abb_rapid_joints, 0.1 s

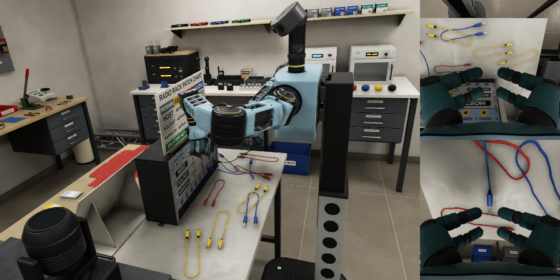R joints 78 75 -116 125 63 -62 50, 323 -289 881, 0 0 -100, 99 12 0, 21, tips 19 -19 109, 19 19 109, -19 19 109, -19 -19 109. L joints 113 75 -108 127 -74 97 142, 333 275 1107, -20 0 -98, -1 100 0, 20, tips 19 18 109, 19 -18 109, -19 -18 109, -19 18 109. Torso joints 801. Base. Camera -99 1231 1607, 37 -85 -38, -93 -36 -8
T_ROB_R: MoveAbsJ [77.9,75.5,-116.4,125.1,63.1,-61.7,50.2], vmax, fine, tool0;
T_ROB_R: g_MoveTo 21.2;
T_ROB_R: Set_thumb [18.6,-18.8,109.2];
T_ROB_R: Set_index [18.6,18.7,108.9];
T_ROB_R: Set_middle [-18.6,19.1,109.0];
T_ROB_R: Set_ring [-18.6,-19.0,108.8];
T_ROB_L: MoveAbsJ [113.0,75.3,-107.7,127.2,-73.7,97.3,142.1], vmax, fine, tool0;
T_ROB_L: g_MoveTo 19.6;
T_ROB_L: Set_thumb [18.6,17.9,109.2];
T_ROB_L: Set_index [18.6,-18.0,109.1];
T_ROB_L: Set_middle [-18.6,-17.9,109.1];
T_ROB_L: Set_ring [-18.6,17.9,109.1];
Set_torso [800.8];
Set_base [0.0,0.0,0.0];

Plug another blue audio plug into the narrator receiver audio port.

T_ROB_R: MoveAbsJ [76.9,75.8,-116.8,124.1,62.6,-60.4,49.7], vmax, fine, tool0;
T_ROB_R: g_MoveTo 21.3;
T_ROB_R: Set_index [18.6,19.2,108.6];
T_ROB_R: Set_middle [-18.6,18.9,108.9];
T_ROB_R: Set_ring [-18.6,-19.7,109.3];
T_ROB_L: g_MoveTo 20.1;
T_ROB_L: Set_thumb [18.6,18.4,109.0];
T_ROB_L: Set_index [18.6,-18.7,109.0];
T_ROB_L: Set_middle [-18.6,-18.7,109.1];
T_ROB_L: Set_ring [-18.6,18.7,109.1];
Set_base [-0.1,0.0,0.0];
